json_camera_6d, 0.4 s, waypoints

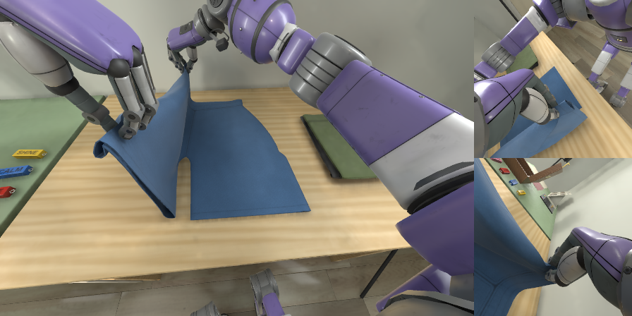R -174 -291 513, -25 29 92, -97 -7 -24, 2, tips 14 34 125, 21 50 125, 7 52 126, -13 47 121. L -141 -37 184, -22 62 75, -97 -11 -20, 0, tips 14 -42 124, 19 -57 124, 4 -57 126, -12 -52 121. Base. Head -22 52. Camera 377, 0 -62 -79
{"right": {"position": [-0.174, -0.291, 0.513], "rotation": [0.004, 0.956, -0.294, -0.967, -0.070, -0.243], "gripper": 0.002, "thumb": [0.014, 0.034, 0.125], "index": [0.021, 0.050, 0.125], "middle": [0.007, 0.052, 0.126], "ring": [-0.013, 0.047, 0.121]}, "left": {"position": [-0.141, -0.037, 0.184], "rotation": [0.040, 0.780, -0.625, -0.974, -0.110, -0.199], "gripper": 0.000, "thumb": [0.014, -0.042, 0.124], "index": [0.019, -0.057, 0.124], "middle": [0.004, -0.057, 0.126], "ring": [-0.012, -0.052, 0.121]}, "base": [0.000, 0.000, 0.000], "head": [-0.384, 0.907]}

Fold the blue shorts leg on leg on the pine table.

{"right": {"position": [-0.203, -0.288, 0.511], "rotation": [0.010, 0.956, -0.294, -0.967, -0.066, -0.246], "gripper": 0.000, "thumb": [0.019, 0.071, 0.107], "index": [0.018, 0.026, 0.113], "middle": [0.005, 0.040, 0.120], "ring": [-0.012, 0.047, 0.122]}, "left": {"position": [-0.168, -0.035, 0.182], "rotation": [0.049, 0.779, -0.625, -0.974, -0.103, -0.204], "gripper": 0.000, "thumb": [0.020, -0.074, 0.107], "index": [0.020, -0.041, 0.117], "middle": [0.005, -0.045, 0.120], "ring": [-0.012, -0.052, 0.121]}, "base": [-0.007, -0.023, -0.004], "head": [-0.383, 0.907]}
